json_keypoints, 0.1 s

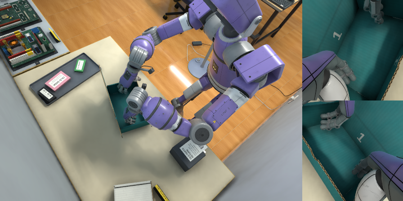R 471 -78 79, -30 -21 -93, 87 34 -36, 88, tips 15 -5 125, 21 98 126, 4 98 125, -13 99 121. L 493 105 63, -48 26 -84, -74 40 54, 58, tips 14 -4 124, 21 -77 125, 4 -79 125, -13 -75 122. Base. Camera 667 467 960, -26 -42 -87, -93 35 10
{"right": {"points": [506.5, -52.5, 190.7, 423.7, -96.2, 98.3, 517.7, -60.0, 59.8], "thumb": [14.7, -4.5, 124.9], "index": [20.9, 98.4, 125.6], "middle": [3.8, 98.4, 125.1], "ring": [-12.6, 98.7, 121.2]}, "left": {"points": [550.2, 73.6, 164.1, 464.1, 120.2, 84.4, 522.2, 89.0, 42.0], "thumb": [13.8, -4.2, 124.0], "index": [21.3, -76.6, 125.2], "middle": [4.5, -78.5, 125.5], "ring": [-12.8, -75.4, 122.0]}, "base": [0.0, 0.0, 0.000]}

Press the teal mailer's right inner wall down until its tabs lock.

{"right": {"points": [510.0, -54.7, 192.5, 427.0, -97.6, 99.9, 521.2, -62.1, 61.7], "thumb": [14.8, -3.9, 124.9], "index": [20.9, 98.1, 125.3], "middle": [3.9, 97.6, 125.7], "ring": [-13.9, 98.8, 121.2]}, "left": {"points": [543.9, 77.6, 153.3, 465.9, 119.0, 66.0, 514.7, 92.0, 33.4], "thumb": [15.4, -19.2, 124.3], "index": [21.3, -76.4, 125.2], "middle": [4.4, -78.9, 125.5], "ring": [-12.9, -74.7, 121.5]}}
